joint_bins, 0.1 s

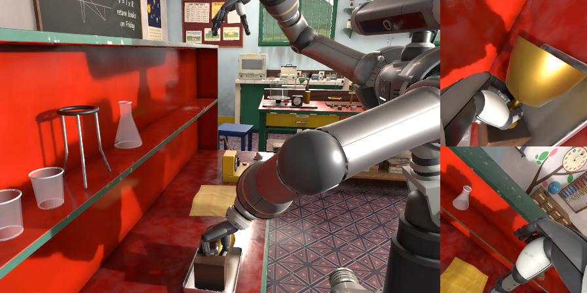R joints 127 41 -66 93 -99 105 -131, 584 -174 1343, 0 0 -100, 100 0 0, 81, tips 13 -10 103, 18 89 104, 3 90 105, -11 90 102, -24 88 86. L joints 92 39 -119 107 25 -72 90, 569 179 795, 0 30 -96, -100 0 -1, 0, tips 14 -34 102, 19 -45 103, 5 -49 104, -8 -34 50, -18 -33 46. Torso joints 230. Camera 438 846 1291, 17 -94 -28, -98 -17 0

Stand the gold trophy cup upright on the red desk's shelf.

128 128 128 128 128 128 128 255 128 128 128 128 128 128 128 128 128 128 128 128 128 128 128 129 128 128 129 128 128 128 0 128 128 128 128 129 127 128 129 127 128 128 128 128 127 127 128
